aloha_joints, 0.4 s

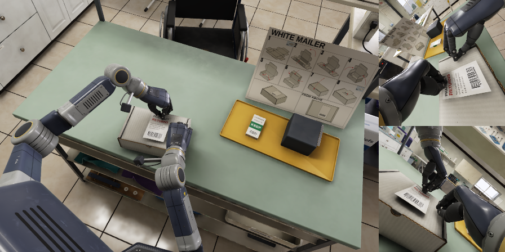R joints -9 13 -23 109 -26 -57 28, 539 -30 941, 56 6 -83, 82 10 56, 0, tips 14 43 123, 22 51 126, 4 50 125, -12 51 122, -27 53 110. L joints 22 73 -66 58 92 -71 -47, 599 41 937, 1 -8 -100, -26 96 -8, 0, tips 13 -45 122, 21 -49 125, 3 -51 124, -13 -51 121, -27 -53 109. Torso joints 550. Base. Camera 68 -159 1753, 53 9 -84, 24 -97 4
[0.378, 1.269, -1.151, 1.007, 1.613, -1.239, -0.827, 0.00, 0.013, -0.045, 0.122, 0.021, -0.049, 0.125, 0.003, -0.051, 0.124, -0.013, -0.051, 0.121, -0.027, -0.053, 0.109, -0.158, 0.232, -0.396, 1.910, -0.449, -0.993, 0.489, 0.00, 0.014, 0.043, 0.123, 0.022, 0.051, 0.126, 0.004, 0.050, 0.125, -0.012, 0.051, 0.122, -0.027, 0.053, 0.110, 0.550, 0.000, 0.000, 0.000]

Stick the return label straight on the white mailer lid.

[0.371, 1.248, -1.161, 0.982, 1.606, -1.231, -0.849, 0.00, 0.016, -0.055, 0.119, 0.020, -0.043, 0.123, 0.004, -0.048, 0.124, -0.013, -0.051, 0.121, -0.027, -0.053, 0.109, -0.159, 0.241, -0.395, 1.895, -0.447, -0.990, 0.493, 0.00, 0.014, 0.043, 0.123, 0.022, 0.049, 0.125, 0.004, 0.049, 0.125, -0.012, 0.052, 0.122, -0.027, 0.053, 0.110, 0.549, 0.000, 0.000, 0.000]
